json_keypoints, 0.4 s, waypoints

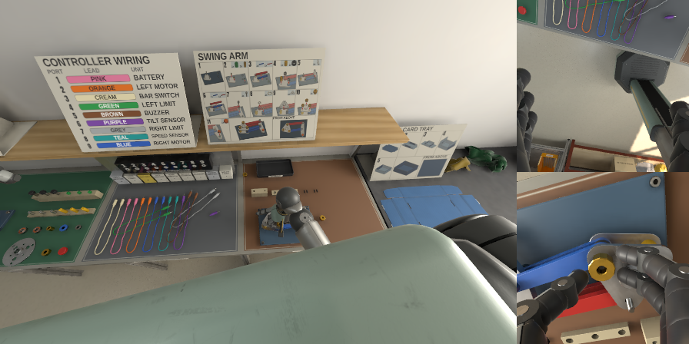R 337 -162 890, 0 0 -100, 32 95 0, 27, tips 0 -23 145, 23 21 147, 0 21 147, -23 100 132. L 361 429 1403, 0 0 -100, 0 -100 0, 126, tips 0 76 145, 23 -74 147, 0 -74 147, -23 -74 147. Base. Head -13 56. Camera 122 -14 1639, 54 -13 -83, -22 -97 0
{"right": {"points": [337.2, -162.5, 1009.7, 330.0, -184.2, 889.6, 344.8, -139.9, 889.8], "thumb": [0.0, -23.1, 144.8], "index": [23.0, 21.3, 146.5], "middle": [0.0, 21.4, 146.9], "ring": [-23.0, 99.7, 131.8]}, "left": {"points": [361.4, 429.5, 1522.9, 361.2, 356.2, 1403.0, 361.1, 502.3, 1402.8], "thumb": [0.0, 75.7, 144.9], "index": [23.0, -74.0, 146.5], "middle": [0.0, -74.0, 146.5], "ring": [-23.0, -74.1, 146.5]}, "base": [0.0, 0.0, 0.000], "head": [-0.227, 0.976]}

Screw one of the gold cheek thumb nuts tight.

{"right": {"points": [336.4, -155.4, 1009.9, 349.1, -174.6, 889.9, 323.0, -135.9, 890.0], "thumb": [0.0, -22.9, 144.8], "middle": [0.0, 21.3, 147.0], "ring": [-23.0, 102.8, 128.8]}, "left": {"points": [361.2, 429.2, 1523.0, 361.0, 356.0, 1403.2, 360.9, 502.1, 1402.9]}, "base": [0.0, 0.1, 0.000], "head": [-0.225, 0.976]}
